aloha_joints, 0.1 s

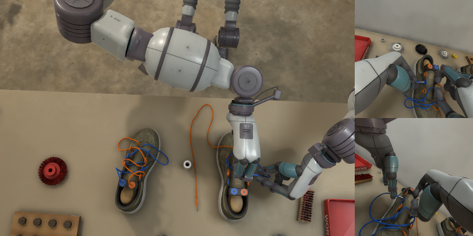R joints 143 17 -102 103 -146 75 -89, 855 149 127, 49 -1 -87, 86 14 49, 3, tips 24 41 134, 27 75 136, 9 55 92. L joints 131 58 -89 94 99 -55 71, 859 221 99, -10 -73 -67, -89 -23 39, 0, tips 21 -48 153, 25 -68 156, 9 -55 79. Torso joints 242. Base. Camera 980 5 1023, -27 -6 -96, -16 99 -1
[2.294, 1.012, -1.549, 1.634, 1.730, -0.958, 1.233, 0.00, 0.021, -0.048, 0.153, 0.025, -0.068, 0.156, 0.009, -0.055, 0.079, 2.490, 0.290, -1.787, 1.790, -2.548, 1.314, -1.560, 0.02, 0.024, 0.041, 0.134, 0.027, 0.075, 0.136, 0.009, 0.055, 0.092, 0.242, 0.000, 0.000, 0.000]

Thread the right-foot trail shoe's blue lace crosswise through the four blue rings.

[2.296, 1.010, -1.550, 1.632, 1.730, -0.962, 1.229, 0.00, 0.023, -0.064, 0.149, 0.027, -0.052, 0.150, 0.009, -0.055, 0.079, 2.489, 0.289, -1.788, 1.791, -2.554, 1.315, -1.556, 0.03, 0.024, 0.041, 0.134, 0.027, 0.075, 0.136, 0.009, 0.055, 0.092, 0.242, 0.000, 0.000, 0.000]
